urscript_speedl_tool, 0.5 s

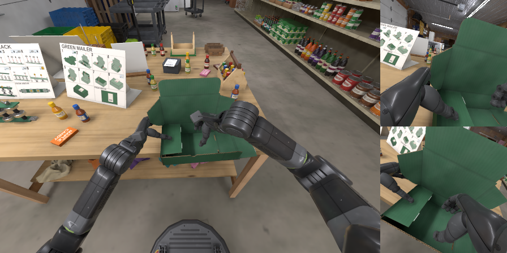R 36 422 333, -29 96 -3, -14 -1 99, 62, tips 15 8 125, 21 84 126, 4 85 125, -12 85 122, -27 84 111. L -106 435 387, 69 55 47, 37 28 -88, 90, tips 18 8 124, 21 -103 125, 4 -91 126, -12 -93 121, -28 -94 107. Base. Head 0 46. Camera 1380, 0 75 67, 100 0 0

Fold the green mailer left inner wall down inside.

speedl(in_tool([0.113, 0.049, 0.090, -0.06, 0.69, 0.14]), a=5) # right
rq_move(96) # right
set_thumb([0.000, 0.003, 0.001]) # right
set_index([0.000, 0.000, 0.000]) # right
set_middle([0.000, 0.000, 0.000]) # right
set_ring([0.000, 0.000, 0.000]) # right
set_little([-0.001, 0.004, 0.000]) # right
speedl(in_tool([0.000, 0.000, 0.000, 0.00, 0.00, 0.00]), a=5) # left
rq_move(19) # left
set_thumb([0.000, 0.000, 0.000]) # left
set_index([0.000, 0.000, 0.000]) # left
set_middle([0.000, 0.000, 0.000]) # left
set_ring([0.000, 0.000, 0.000]) # left
set_little([0.000, 0.000, 0.000]) # left
set_base([0.000, 0.000, 0.000])
set_head([0.00, 0.00])
